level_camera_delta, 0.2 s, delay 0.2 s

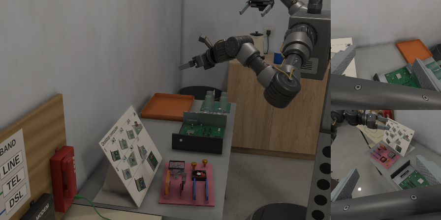R 427 226 1957, -59 50 -64, -73 1 68, 110. L 115 408 1652, -61 41 68, 70 -12 70, 110. Base. Camera 893, 0 35 94, 100 -1 0

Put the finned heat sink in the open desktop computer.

R500499500500500500500 L484556528504496482500 B500500500
